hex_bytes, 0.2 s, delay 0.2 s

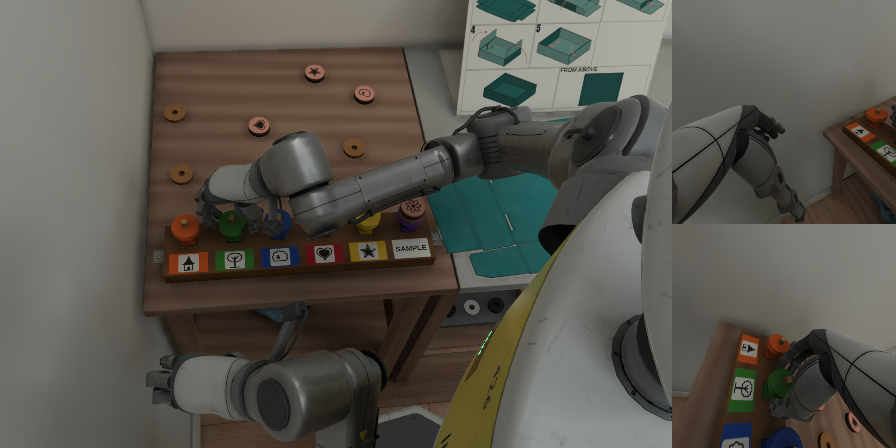R -108 872 514, 1 100 1, -95 0 32, 45, tips 14 21 134, 26 83 135, 6 82 135, -11 46 60. L -105 791 243, -3 94 35, 100 2 4, 104, tips 9 10 133, 25 -112 135, 6 -113 135, -11 -113 131. Base. Camera 1718, 6 86 51, 100 -7 0

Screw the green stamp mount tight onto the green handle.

7FE7FE7FE7FE81533A8828008008007F37F78008008008008007FD845800800800800800800000800800800800800800800800800800800800800800800
